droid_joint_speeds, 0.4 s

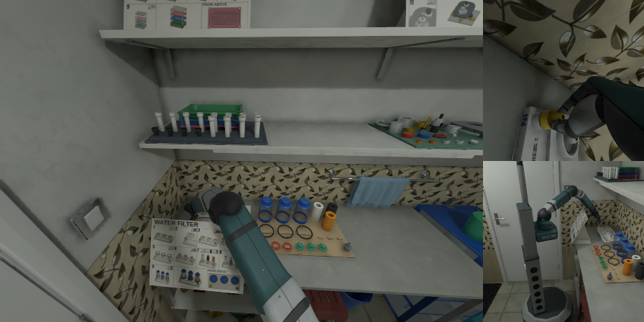R joints -19 57 76 5 -26, 738 237 90, 21 -21 -96, 77 64 3, 4, tips 15 34 125, 16 60 126, 7 45 62. Torso joints 731. Base. Camera 28 149 847, 83 -23 -50, -27 -96 0

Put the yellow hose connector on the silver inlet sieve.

[0.00, 0.00, 0.00, 0.00, 0.00, 0.83, -0.002, -0.049, 0.005, -0.004, 0.048, 0.006, 0.000, -0.001, 0.006, 0.000, 0.000, 0.000, 0.000]
